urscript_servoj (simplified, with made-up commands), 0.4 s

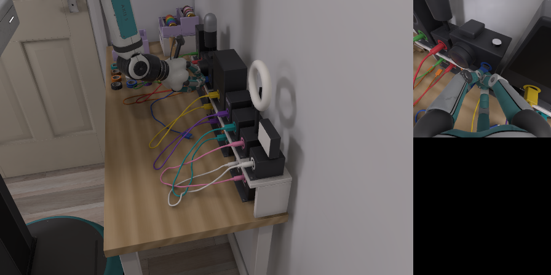R joints -1 60 115 -27 -57 142, 662 105 153, 79 39 -47, -3 -75 -66, 4, tips 0 -9 148, -7 2 138, 9 2 145, -2 13 149, -20 -7 152. Torso joints 820. Base. Camera 469 -896 682, 16 78 -60, 97 -22 -2
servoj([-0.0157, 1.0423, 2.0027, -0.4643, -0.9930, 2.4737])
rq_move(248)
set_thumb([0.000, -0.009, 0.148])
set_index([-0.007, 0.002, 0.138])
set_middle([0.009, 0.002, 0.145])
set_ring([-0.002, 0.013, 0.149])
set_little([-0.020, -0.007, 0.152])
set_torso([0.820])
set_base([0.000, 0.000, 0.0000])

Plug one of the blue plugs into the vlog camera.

servoj([-0.0138, 1.0432, 1.9875, -0.4669, -0.9855, 2.4813])
rq_move(242)
set_thumb([0.000, -0.011, 0.147])
set_index([0.023, -0.008, 0.151])
set_middle([0.008, 0.012, 0.148])
set_ring([-0.006, 0.009, 0.145])
set_little([-0.005, -0.001, 0.143])
set_base([0.000, 0.000, -0.0001])
